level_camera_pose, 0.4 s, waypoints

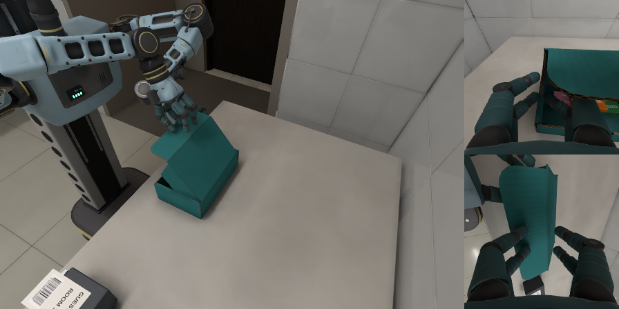R -120 464 559, 37 91 -20, 79 -42 -44, 38, tips 19 -27 131, 19 27 131, -19 27 131, -19 -27 131. L -66 550 652, 88 34 -34, -37 2 -93, 6, tips 18 13 131, 19 -10 131, -19 -11 131, -19 10 131. Base. Camera 684, 3 72 69, 100 -4 0
R470616390537591480579458456038t500500500i500500500m500500500r500500500 L484637413588534466463502407006t500500500i500500500m500500500r500500500 B500500500

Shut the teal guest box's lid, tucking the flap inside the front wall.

R470616389537591480579458456039t500499500r500498500 L481635423591541496489516402026t500509500i500490500m500490500r500509500
